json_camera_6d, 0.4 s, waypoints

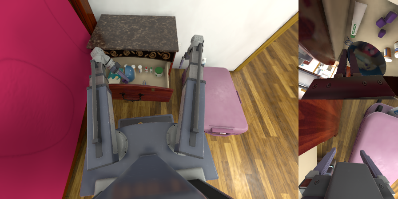R 310 -280 884, 0 43 90, 99 -9 4, 80. L -159 -150 757, 63 51 59, -19 -64 75, 8. Camera 768, 0 -43 -90
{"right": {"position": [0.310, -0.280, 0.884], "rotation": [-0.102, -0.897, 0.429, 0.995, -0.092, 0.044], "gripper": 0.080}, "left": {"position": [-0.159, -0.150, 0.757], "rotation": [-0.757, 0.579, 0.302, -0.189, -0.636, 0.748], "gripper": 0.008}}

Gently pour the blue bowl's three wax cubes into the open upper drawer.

{"right": {"position": [0.310, -0.280, 0.885], "rotation": [-0.102, -0.897, 0.430, 0.995, -0.091, 0.044], "gripper": 0.080}, "left": {"position": [-0.152, -0.132, 0.762], "rotation": [-0.811, 0.551, 0.195, -0.224, -0.602, 0.767], "gripper": 0.000}}
